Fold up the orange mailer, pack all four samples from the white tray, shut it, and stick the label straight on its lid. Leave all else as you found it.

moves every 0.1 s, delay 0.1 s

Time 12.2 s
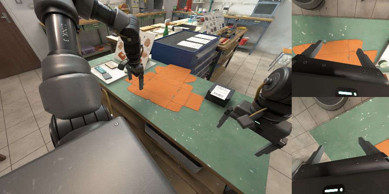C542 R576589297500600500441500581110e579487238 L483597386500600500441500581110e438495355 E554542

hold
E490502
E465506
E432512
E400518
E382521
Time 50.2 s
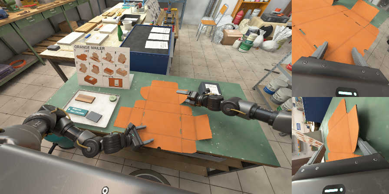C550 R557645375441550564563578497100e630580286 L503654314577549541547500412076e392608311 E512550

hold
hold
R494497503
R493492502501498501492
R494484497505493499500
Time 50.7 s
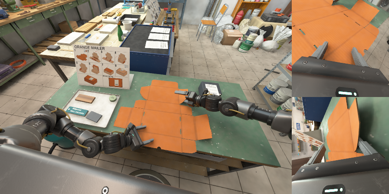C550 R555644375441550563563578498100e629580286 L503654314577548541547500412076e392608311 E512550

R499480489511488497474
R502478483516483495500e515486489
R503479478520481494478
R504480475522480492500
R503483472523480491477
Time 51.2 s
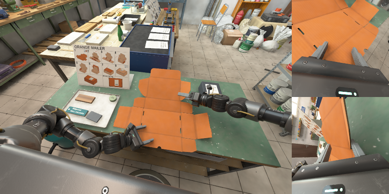C550 R555635368430540559565570530057e634576282 L503654314577548542547502412076e392609310 E512550

R503485470526480491500
R502489469528480491479
R503493470530480492500
R501495471533480493486
R501497471536478494500
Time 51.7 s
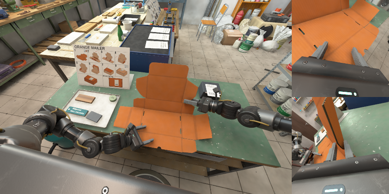C550 R557629353417527549556535575015e641573274 L503654314577548542547501412076e392609310 E512550

R499500471536477495500e500505498
R498502471537475496500
R497505470537473497497
R495509470536470496506
R494512470534468494500
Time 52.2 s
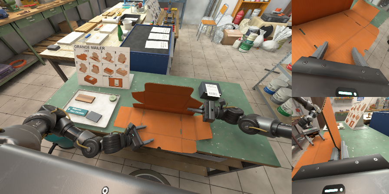C550 R557629338403510524521476595006e641576273 L503654313577548542547500412076e392608310 E512550

R493514472532465491500
R493516476528465487500
R492518480524465482500
R494516485518470480500
R498505497504491492500
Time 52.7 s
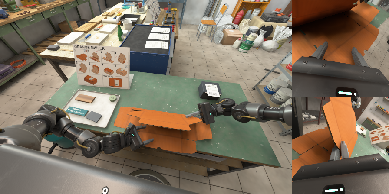C550 R554636326407528477464436568008e630567289 L503654314577549541547500412076e392608311 E512550

R502493510488515507522
R508488517474532513500
R513486522467537510500
R516485529461536502500
R516485535458531495500
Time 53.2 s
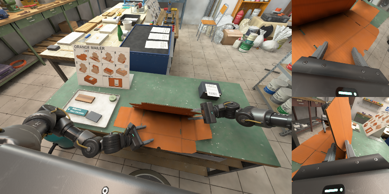C550 R556632332402518500493458590030e635571283 L503654314577549541547500412076e391608311 E512550

R520489538457521490500
R526494536458512487500
R532499530464504486500
R533502518473500488470 L499511499
R527507486485500492500 L498507499
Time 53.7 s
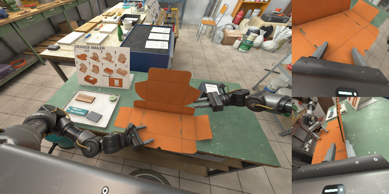C550 R568628347409540507516520597030e638561282 L503654313577548541547500412076e392608311 E512550

R517511453494502495500e525490468 L498502499e503495506
R500514433501508495500e538499443 L499495498e503493508
R486513433504512494500e536505437 L501490498498500502514e503492508
R482509450504511495500e524505453 L503489503497497503500e506494509
R486505469503508496500 L502494507494494505500
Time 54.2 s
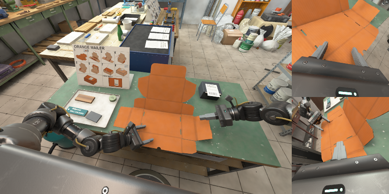C550 R570633324414549514528523593000e648558267 L503652313575551541548500412079e392606312 E512550

R489505482502505497500 L503498511493492507500
R492505485501504498500 L503499511493491507500
R492504484501504499500 L505499509493492507500
R493503482501505498500 L504498508493492506500
R491503482502505498500 L505498507493492506500
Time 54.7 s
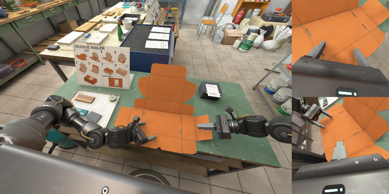C550 R566635314418552523537519591000e652559256 L505650317564563543559496419090e399603319 E512550

R491504482502505498500 L503499508493492506500e542444545
R488505478502506498500e504512481 L501499509495493506500e546439543
R488507473502508497500 Le531457527
R486507469502508496500
R485505470503508496500
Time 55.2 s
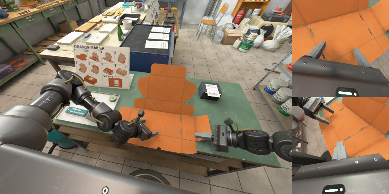C550 R561638303423555533548515587000e654563248 L506650321554571544567494426090e415582336 E512550

R488503479502506497500
L499501500
R500501499
hold
hold
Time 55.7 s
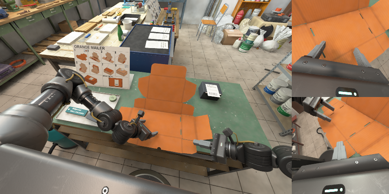C550 R557639296428557539554511583000e655567243 L506650321554571544567494426090e416581337 E512550

hold
hold
R499499499 L499500499
R499498498
hold
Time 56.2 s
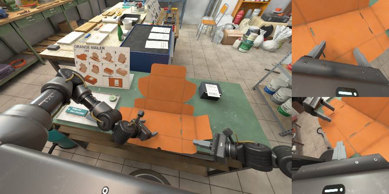C550 R557639296428557539554511584000e655567243 L505650320554571544567494426090e416581337 E512550

hold
hold
R496503495500501500500 L503499504498499501500e523476511
R492506491501502499500 L506497509497497502500e545456519
R491507489501502499500 L507496514496495504500e564443520
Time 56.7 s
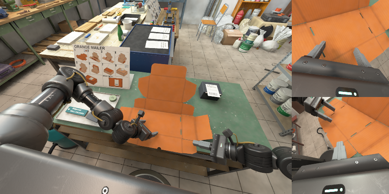C550 R557639295428557540554511583000e656567243 L507649321554572543568493427090e418579338 E512550

R492507489501502499500 L505498515495493506500e565450514
R491507489501502499500 L503499516494491507500
R489507488501503499500 L502499517492489509500
R488507489 L503500518490487511500
R488508489500502499500 L504500518489485512500
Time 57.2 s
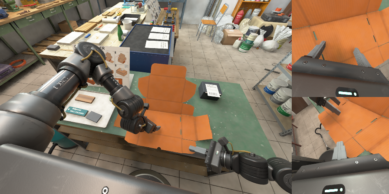C550 R552642289431557544558508581000e654573243 L509649328541581541577493436090e445557343 E512550

R489510491 L504501516488485511500
R488510492501502499500 L503501515488485511500
R487511493501501500500 L502502514488486510500
R486511494 L503505513487486509500
R487512495 L503507512487486508500
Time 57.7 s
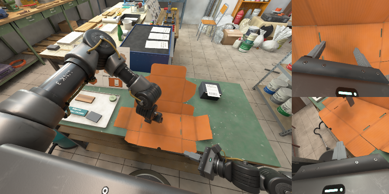C550 R546647285432558545560507580000e651581245 L510649335517594531591498458090e458547342 E512550

R487512494 L503509511486486506500
R487512494 L503508510486486505500
R487512494e490517507 L502507509485486505500
R489509495 L502507506488489504500
L501509504494494502500
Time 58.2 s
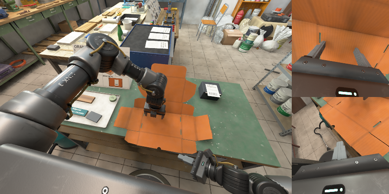C550 R539653282432557545559508580000e647590247 L512653340502600510598500481090e460549341 E512550

L500510501
R500500500 L499510500
L499509500500500500500
L500510500
L500512500
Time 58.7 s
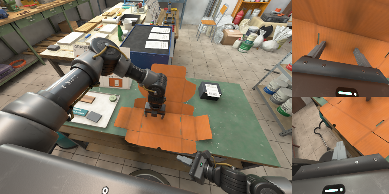C550 R539654282432557545560507580000e646592249 L512656341501600507599500484090e461553341 E512550

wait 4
R501500502
R502501503
hold
hold
R500500502
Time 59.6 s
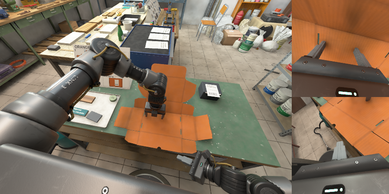C550 R539654283432557546560507580000e646592249 L512656341501600507599500484090e462553342 E512550

hold
R500502502
R496516504
R492531508499501499500
R494532514
R499520518
R503501515
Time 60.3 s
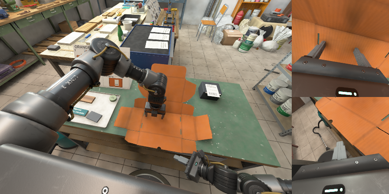C550 R537663285433558546560507580000e642597252 L512656341501600506599500484090e461553342 E512550

R502485509
R502477505
R501475505e506486505
R501476508e505485507
R502476513e505483509
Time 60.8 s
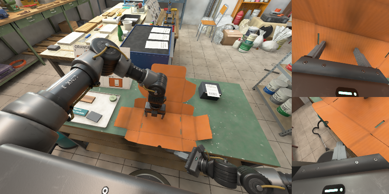C550 R538658289433558546560507579000e644593254 L512656342501600507599500484090e461553342 E512550

R503476519e505480511
R503477525e504478515
R504479531e502477518
R504484535e500478520
R506489538e498479521
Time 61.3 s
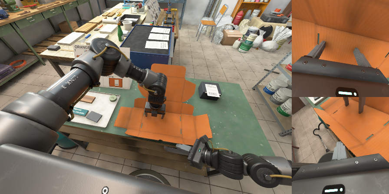C550 R539646296433558545560507580000e646584260 L512656342501600507599500485090e461553342 E512550

R506493540e496481521
R507500540e495486519
R506505537e494491517
R506509531e494497513
R505509524e495500509
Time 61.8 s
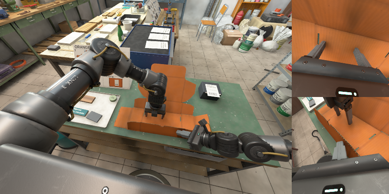C550 R541644312432558545560508580000e644576268 L512656342501600507599500484090e461553342 E512550

R507501502e503500494
R510492478e513497477
R516493460e519498463
R521501456500499498500
R524509462500495493500
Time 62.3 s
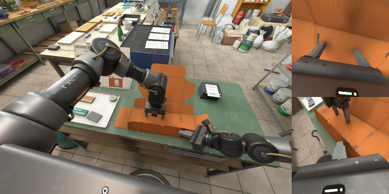C550 R545643308433558546560507580000e647575263 L512656341501600507599500485090e462553341 E512550

R524513473499490487500e511489478
R523517483498484479500e503484501
R523519490497480473500
R523520494497478470500
R523519496498478470500
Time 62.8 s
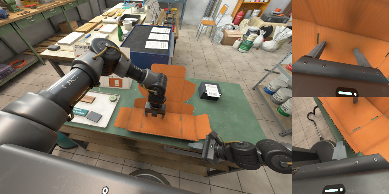C550 R556649295442574533545495589000e651569257 L512656342501600507599500485090e461553342 E512550

R516513498498485479500
R508506500
hold
hold
hold
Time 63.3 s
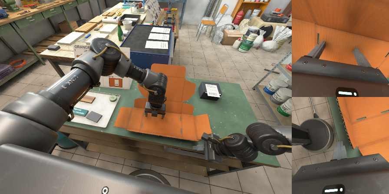C550 R562654293459589521523487597000e647564269 L512656341501600507599500485090e462553341 E512550

hold
hold
R500501502
hold
hold
R500501502
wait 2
R502502515500499500500
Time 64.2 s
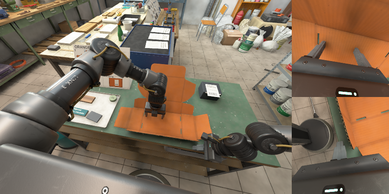C550 R562654294460589521523487597000e646564270 L512656341501600507599500485090e461553342 E512550

R503501530500498500500
R503494541500498503500
R500486543501499506500
R488481544501500510500
R472480543502500513500
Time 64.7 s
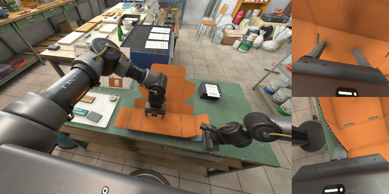C550 R563652306456587521521488597000e645561273 L512656341501600507599500485090e462553341 E512550

R456487532502500512500
R448496517502500510500
R450506500e478519525
R458512489e479520521
R470515484e484519514
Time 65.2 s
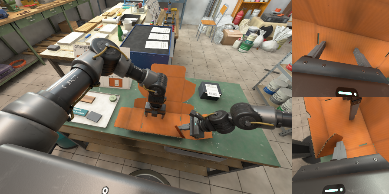C550 R543648318442578523523489597000e637565283 L512656341501600507599500485090e462553341 E512550

R483512487e491515506
R509496508e505492497
R534478530
R554471541499501499500
R563473539499500497500
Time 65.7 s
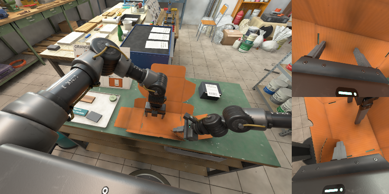C550 R541648318442578523523488597000e635566285 L512656341501600507599500485090e462553341 E512550

R565478541499500496500
R562483546499500495500
R555491552499500495500e497481506
R549498558499500494500e486485519
R536512562498500493500
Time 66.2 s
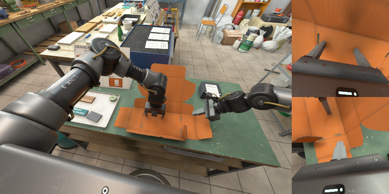C550 R570637338447582522523488597000e641552279 L512656342501600507599500485090e461553342 E512550

R521526561498500491500
R498543544499500491500
R479550520499501492500
R473538487500501495500
R478517463
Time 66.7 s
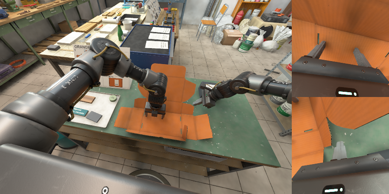C550 R576650361457588520521488597000e626557296 L512656341501600506599500485090e462553341 E512550

R484497451501500502500
R483486452501500506500
R473479461501500510500
R460478471502500513500e514502484
R449486487501500513500e498508501
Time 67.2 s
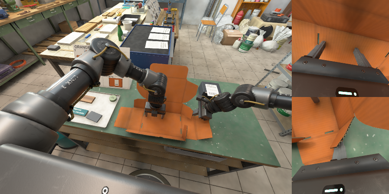C550 R566649341454586522522487597000e635558287 L512656342501600507599500485090e461553342 E512550

R445496503501499510500e483513517
R452507518500499506500e473516526
R463514526e470515527
R477517527
R487514520
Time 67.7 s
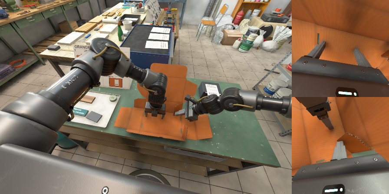C550 R544648342442578523523489597000e628563293 L512656341501600507599500485090e462553341 E512550

R501496497500501499500
R510476475498504499500
R510466468493512497500
R503468474488519494500 L499511500
R496473484484526491500 L499507500
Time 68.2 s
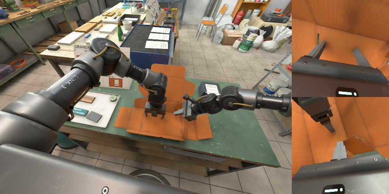C550 R543643339445580524529492595000e629560293 L512656342501600507599500485090e461553342 E512550

R493476489482530490540 L499501500
R492483491483533491540e466466527 L499494500e500500501
R492488491485534491540 L498483499501501500460e497483501
R492496492487535492540 L496462496501506497460e485465503
R492503493489536492540 L491445493502511494460e471454504
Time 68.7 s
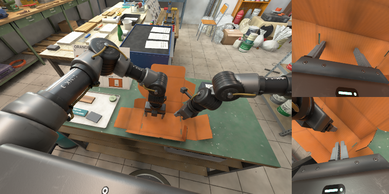C550 R540634331468592522571508570012e617546301 L512655340501600506599500484090e461551341 E512550

R492509494491537493540 L483442491503517491500e455454504
R491513496493536493529 L474451488505521490460
R492519496494535493500 L461467484506527489460
R493526496495533493500 L450480480508532489460
R494540497496528495500 L443492477509536488460
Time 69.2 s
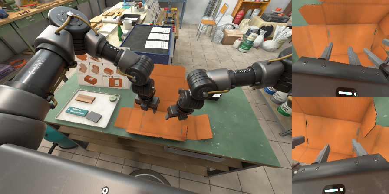C550 R536638329492598520599505517070e596543312 L502631336517598511589489456040e439532342 E512550

R495551498498523497500e473539508 L440497475510538487500
R497543499499513499500e484533503 L443504471510537487500
R499526499e493518501 L449510467510536486500
R501512499 L456519460511535486500
R501509498 L464526456512533486500
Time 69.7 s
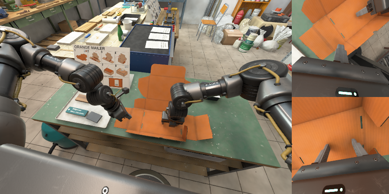C550 R535656328503599517599500485070e585557315 L476630322544590508545486412000e390543331 E512550

R501511499500500500500 L476533460512530491500
R501513499 L492539469513526497500e483536481
R501514499 L515545485514520507500
L530546498515515514500
L528531504511508512500
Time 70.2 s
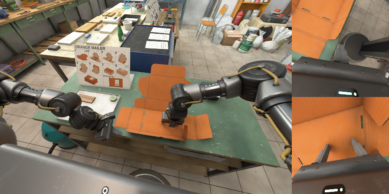C550 R535656329503598518599500485070e586557317 L467646307554584502499503400000e373564318 E512550

R501514499 L514514503506503506500
hold
hold
hold
L501500503
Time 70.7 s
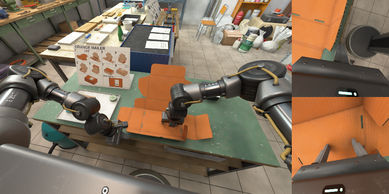C550 R535656329503598518599500485070e586557317 L474654307545589508491513401000e388570329 E512550

L502500505
L505501517499500500500
L510501531498500500500
L513494540498500498500e503484506
L516486543498500494500e499483502
